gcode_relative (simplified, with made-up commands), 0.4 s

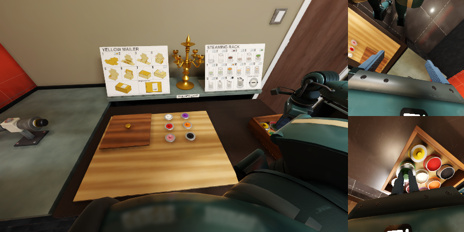R 176 -623 113, 1 0 -100, 40 -92 0, 14. L 263 235 420, 0 0 -100, 0 100 0, 110. Base. Head -30 42. Camera 101 -42 488, 64 -37 -67, -50 -87 0

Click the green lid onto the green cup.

T1 G91 G1 X-9.8 Y-5.6 Z-27.6 A0.0 B0.0 C0.0 S0.0
